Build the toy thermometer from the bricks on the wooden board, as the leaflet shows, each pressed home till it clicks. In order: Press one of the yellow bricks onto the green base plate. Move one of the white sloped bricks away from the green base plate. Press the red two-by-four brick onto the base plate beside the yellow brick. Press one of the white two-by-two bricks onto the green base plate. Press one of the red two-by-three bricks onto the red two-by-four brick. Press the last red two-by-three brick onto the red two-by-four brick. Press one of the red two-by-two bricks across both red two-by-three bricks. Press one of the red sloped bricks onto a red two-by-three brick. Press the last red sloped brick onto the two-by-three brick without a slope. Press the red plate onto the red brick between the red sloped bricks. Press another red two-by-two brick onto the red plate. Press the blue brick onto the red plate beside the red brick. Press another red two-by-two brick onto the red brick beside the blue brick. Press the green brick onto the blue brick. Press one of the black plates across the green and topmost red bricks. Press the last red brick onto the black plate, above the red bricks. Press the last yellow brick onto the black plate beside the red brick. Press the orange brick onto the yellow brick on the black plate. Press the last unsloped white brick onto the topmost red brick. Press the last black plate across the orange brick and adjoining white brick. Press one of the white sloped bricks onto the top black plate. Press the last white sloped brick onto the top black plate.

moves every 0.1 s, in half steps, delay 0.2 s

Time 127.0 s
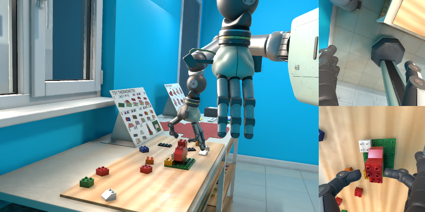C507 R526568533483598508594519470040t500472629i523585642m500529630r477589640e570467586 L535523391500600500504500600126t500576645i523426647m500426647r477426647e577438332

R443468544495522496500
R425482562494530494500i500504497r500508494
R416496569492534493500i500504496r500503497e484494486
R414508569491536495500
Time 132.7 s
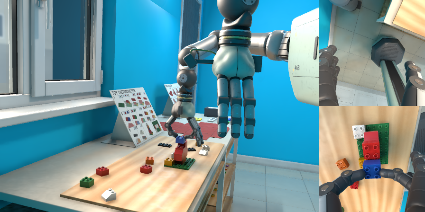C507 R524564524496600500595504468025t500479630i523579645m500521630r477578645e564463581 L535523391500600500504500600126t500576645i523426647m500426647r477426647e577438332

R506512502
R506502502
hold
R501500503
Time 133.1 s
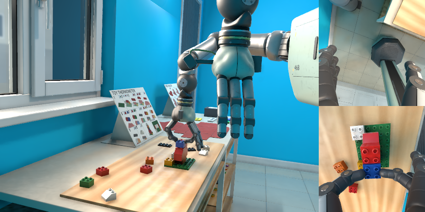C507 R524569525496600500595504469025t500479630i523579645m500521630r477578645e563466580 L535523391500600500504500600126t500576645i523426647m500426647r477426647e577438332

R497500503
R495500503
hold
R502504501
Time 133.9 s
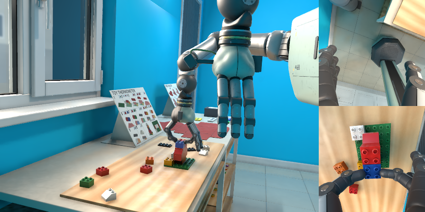C507 R524570525496600501595504468025t500479629i523579645m500522630r477578645e563465580 L535523391500600500504500600126t500576645i523426647m500426647r477426647e577437332

hold
hold
R504506499t500511495m500483493
R504498499t500500501m500499500
Rt500499500
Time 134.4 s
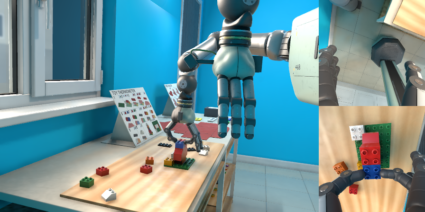C507 R524570525495600501595505468025t500478629i523579645m500521629r477578645e563466580 L535523391500600500504500600126t500576645i523426647m500426647r477426647e576437332

Rm500501500
Rt500498500m500501500
R503498499t500498500m500502501
R503492499t500494500i500502499m500506500r500502499
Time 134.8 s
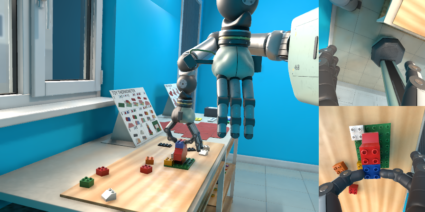C507 R524570525496600500595504469026t500477629i523579645m500521629r477578645e563465580 L535523391500600500504500600126t500576645i523426647m500426647r477426647e577437332

R503486499t500489500i500512493m500509501r500512493
R502478501t500491500i500517489m500507500r500514492
R499472497t500495500i500517489m500504501r500514492
R485470487500504500500i500513491r500515490
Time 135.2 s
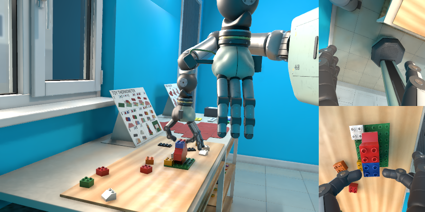C507 R524568525496600501595504469038t500471629i523585642m500527630r477583642e563465580 L535523391500600500504500600126t500576645i523426647m500426647r477426647e577437332

R467476472501508498500i500508494r500512492
R444490454501510498500i500504496
R427508440499512497500i500502498r500504496
R423522434499514497500i500502498
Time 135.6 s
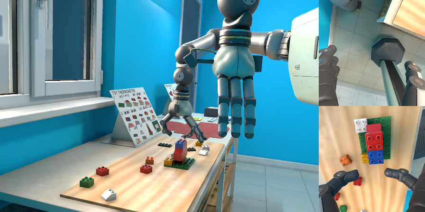C507 R519562521497600501594503465044t500468629i523601631m500530631r477600632e561462577 L535523391500600500504500600126t500576645i523426647m500426647r477426647e577437332

R424530437500516500500i500504496
R429540441500516500500i500504496e449526412
R439544448498514499500
R455542464498510499500
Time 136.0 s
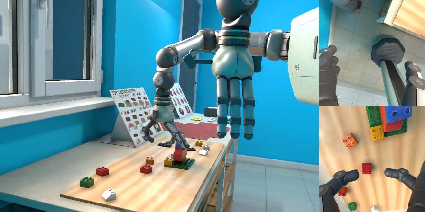C507 R502568506499600501589501455044t500468629i523600632m500530631r477602629e548466560 L535523391500600500504500600126t500576645i523426647m500426647r477426647e577437332

R477536480500508500500
R492520493
hold
R503500503499500502500
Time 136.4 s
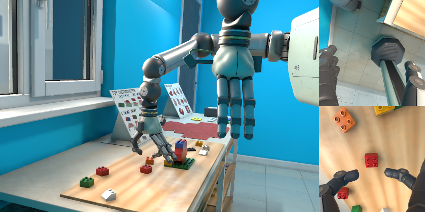C507 R494577499501600500586499448044t500468629i523600632m500530631r477602629e541472546 L535523391500600500504500600126t500576645i523426647m500426647r477426647e577438332

hold
R502502501
R501518503
R501538504t500504500i500503497m500498500
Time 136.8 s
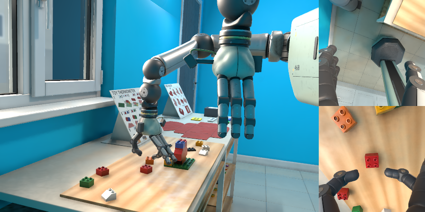C507 R493578499500600500585500448044t500468629i523600632m500530631r477602629e541473546 L535523391500600500504500600126t500576645i523426647m500426647r477426647e577438332

R501542504t500507500m500495500
R501534503
R503524503m500495500
R503514503t500503500m500495500
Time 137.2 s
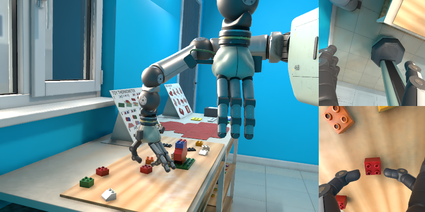C507 R493585499500600500585500448038t500471629i523599632m500527631r477602629e541477544 L535523391500600500504500600126t500576645i523426647m500426647r477426647e577438332

Rt500502500m500495500
R502500501t500502500m500495500
Rt500503499m500495500
Rt500502498i500503497m500495498
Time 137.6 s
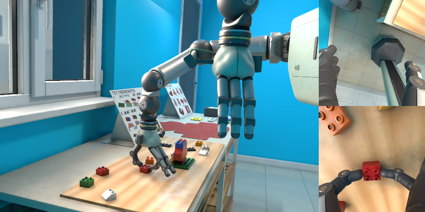C507 R493588500500600500585500448029t500475629i523599632m500522631r477602629e541479544 L535523391500600500504500600126t500576645i523426647m500426647r477426647e577438332

Rt500510495i500501499m500483491r500498502
Rt500516490i500498502m500473482r500496503
Rt500519489i500495504m500472480r500494505
Rt500520489i500494504m500470480r500494505
R501494503i500494504r500494505
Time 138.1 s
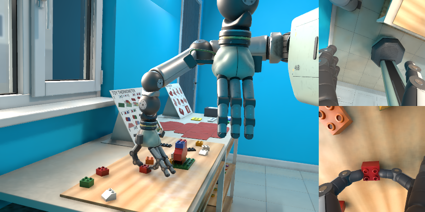C507 R493588499500600500585500448025t500476628i523598634m500519630r477601630e541479544 L535523391500600500504500600126t500576645i523426647m500426647r477426647e577438332

R502488501i500495504r500493505
R504480501t500520488i500493504r500493504
R505470504500498500500i500493504r500493504
R510458508t500521487i500496502r500493504
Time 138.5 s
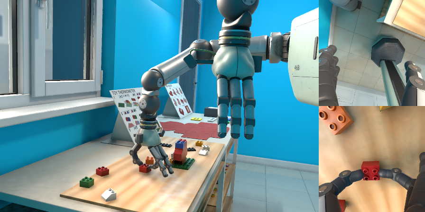C507 R493587499500600500585500448025t500476629i523591638m500519630r477594636e541479544 L535523391500600500504500600126t500576645i523426647m500426647r477426647e577438332

R518444514500496500500i500495502
R536436533498492499500i500495502r500496503
R551430549498488499500t500521486r500496503e532448569
R562434561500488500500i500496502r500495503
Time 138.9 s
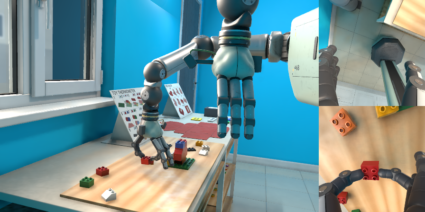C507 R495578501500600500586500449025t500476630i523584642m500518630r477586640e542473548 L535523391500600500504500600126t500576645i523426647m500426647r477426647e577438332

R567440564501488498500r500494503
R569450565501488498500
R570456567501488498500
R572466568501488498500e563478569
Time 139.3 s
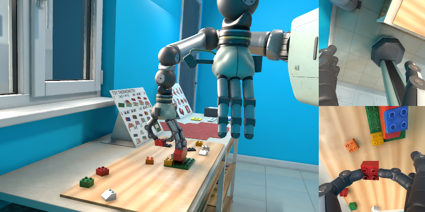C507 R505565512499600500590501456024t500476630i523579644m500518630r477582643e551463566 L535523391500600500504500600126t500576645i523426647m500426647r477426647e577438332

R571476566499488497500e565470559
R553496549499490497500e548484541
R536512533500494500500e527500521
R516512516e508504507
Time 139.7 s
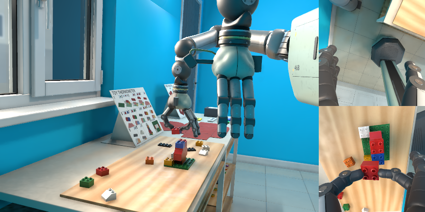C507 R522556528499600500594500466024t500476630i523578645m500518630r477579645e566457581 L535523391500600500504500600126t500576645i523426647m500426647r477426647e577438332

R503502503501498498500e498502499
hold
R503498499
R504498499501502503500
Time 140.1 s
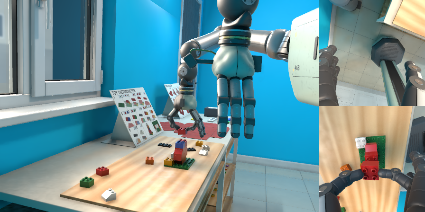C507 R526558533499600500595500469024t500476630i523578645m500518630r477579645e570457585 L535523391500600500504500600126t500576645i523426647m500426647r477426647e577438332

R504504501501502509500m500472481
R504510501504500514500
R506512500505500516500
R504512499505500516500
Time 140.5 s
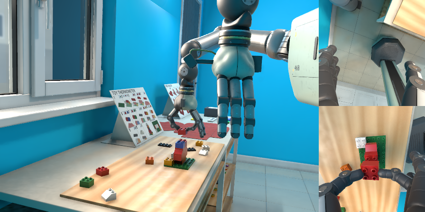C507 R527558532499600500595501469024t500476630i523578645m500518630r477579645e571458585 L535523391500600500504500600126t500576645i523426647m500426647r477426647e577438332

R504514499504500512500
R504516501
R502514501
R500510500
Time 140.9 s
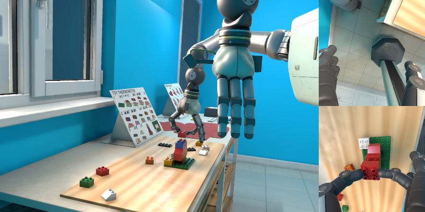C507 R527562533486599504594514469024t500476630i523578645m500518630r477579645e572460587 L535523391500600500504500600126t500576645i523426647m500426647r477426647e577438332

R501506498
R501502496
R501500498
R499500502
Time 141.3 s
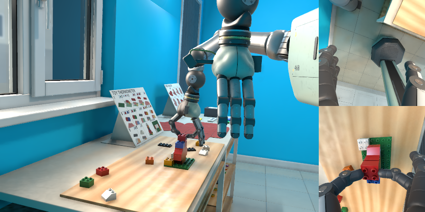C507 R527564533486599504594515469024t500476630i523578645m500518630r477579645e571461586 L535523391500600500504500600126t500576645i523426647m500426647r477426647e577438332

R501500504
R504500506
R506502502
R507502498t500522485m500472482
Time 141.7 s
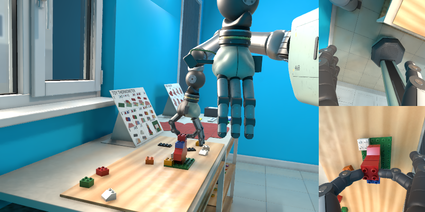C507 R527564533486599504594515469024t500476630i523578645m500518630r477579645e571461586 L535523391500600500504500600126t500576645i523426647m500426647r477426647e577438332

R505502497
R501504496
R501514498
R502522501
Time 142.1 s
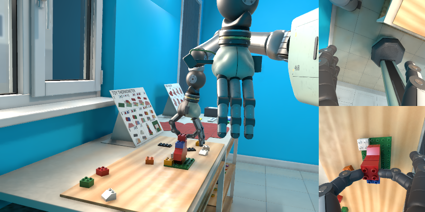C507 R527564533486599504594515469024t500476630i523578645m500518630r477579645e571461587 L535523391500600500504500600126t500576645i523426647m500426647r477426647e577438332

R504520501
Rt500521487m500471481
hold
hold
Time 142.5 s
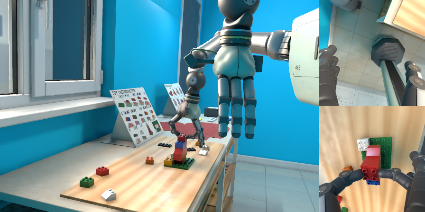C507 R527565533485599504594515469025t500476630i523578645m500518629r477579645e571462586 L535523391500600500504500600126t500576645i523426647m500426647r477426647e577438332

R504506501t500517491m500477487
R504498501t500506498m500491497
R502498501t500500499m500499500
Rt500499500m500501500
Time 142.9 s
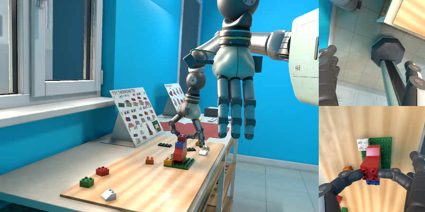C507 R527565533485599504594515469025t500475630i523578645m500518629r477579645e571462587 L535523391500600500504500600126t500576645i523426647m500426647r477426647e577438332

hold
Rt500498500m500501500
R502494501t500496500m500503500
R503486499t500493500i500508496m500508500r500508496
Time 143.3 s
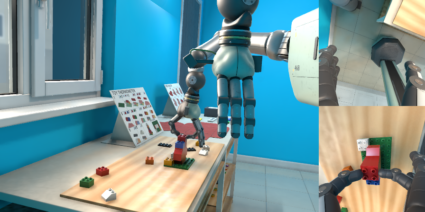C507 R527565533486599504594515469027t500475630i523578645m500519630r477579645e571462587 L535523391500600500504500600126t500576645i523426647m500426647r477426647e577438332

R503478499t500492500i500515491m500511500r500516491
R502470501t500495500i500519488r500517490
R503456499t500498500i500516490m500505501r500515490e506474500
R503448499i500511492r500510492e508470501
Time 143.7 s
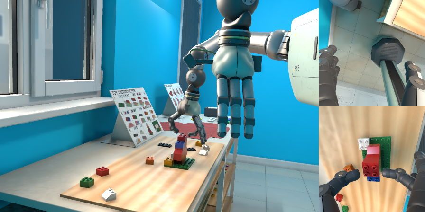C507 R527563533486599504594515469038t500470629i523584642m500525630r477585642e571461587 L535523391500600500504500600126t500576645i523426647m500426647r477426647e577438332

R502466501t500501500i500507495r500507494
hold
R502498501
hold
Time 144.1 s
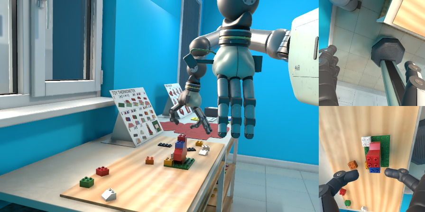C507 R527554533486599504594515469045t500468629i523601630m500530631r477601631e574456587 L535523391500600500504500600126t500576645i523426647m500426647r477426647e577438332

B500501500
B503508500
B507520500
B511534500
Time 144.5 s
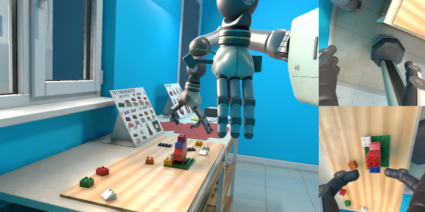C507 R527554533486599504594515469044t500468629i523602629m500530631r477602630e574456587 L535523391500600500504500600126t500576645i523426647m500426647r477426647e577438332

B515545500
B518553500
B519556500
B518554500
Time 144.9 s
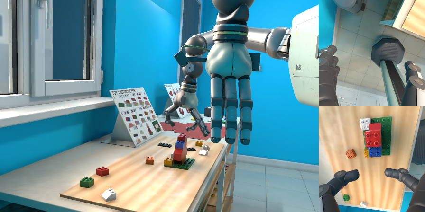C507 R521554517486599504594515469044t500468629i523602629m500530631r477602630e568456574 L529523375500600500504500600126t500576645i523426647m500426647r477426647e572438319

B516547500
B512536500
B508525500
B503511500
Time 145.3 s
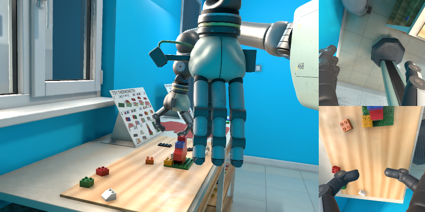C507 R512554496486599505594515469044t500468629i523602629m500530631r477602630e559456551 L520523354500600500504500600126t500576645i523426647m500426647r477426647e563438296

hold
hold
hold
hold
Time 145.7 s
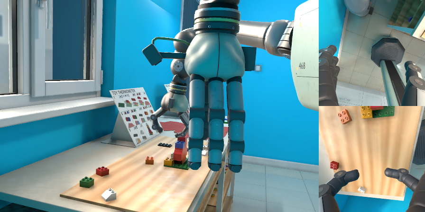C507 R511554491486599504594515469044t500468629i523602629m500530631r477602630e557456545 L519523349500600500504500600126t500576645i523426647m500426647r477426647e560437290

hold
hold
hold
hold
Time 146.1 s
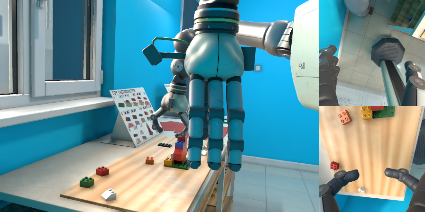C507 R510554491486599504594515469044t500468629i523602629m500530631r477602630e557456545 L518523349500600500504500600126t500576645i523426647m500426647r477426647e560438290

hold
R491486495500508500500
R475476487497520501500
R449484475496536501500
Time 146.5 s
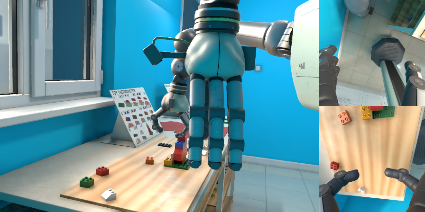C507 R510554491486599504594514469044t500468629i523602629m500530631r477602630e557456545 L519523349500600500504500600126t500576645i523426647m500426647r477426647e560438290

R425496465496550501500
R413508459496558501500
R411518458494562500500
R412524460494562500500e435518424
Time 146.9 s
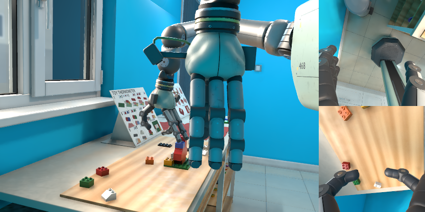C507 R497551484487599506580513441044t500468629i523602629m500530631r477602630e549454538 L519523349500600500504500600126t500576645i523426647m500426647r477426647e560438290

R412528460494562500500e438522419
R416532462494562500500
R416536462492564499500
R416540462492562499500
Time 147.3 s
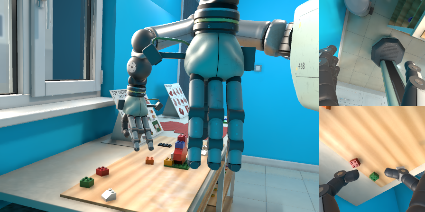C507 R477558475492599506544509410044t500468629i523602629m500530631r477602630e534458521 L518523349500600500504500600126t500576645i523426647m500426647r477426647e560438290

R419542465492560497500
R430544469492554497500e467548390
R439544474494548498500e474546380
R453540482496538501500e486552390
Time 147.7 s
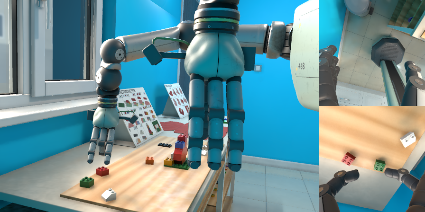C507 R461566467497600504503504400044t500468629i523602629m500530631r477602630e524469500 L518523349500600500504500600126t500576645i523426647m500426647r477426647e560438290

R468536489497528501500e497556402
R482526496497516501500
R496510501499506502500
R501498504
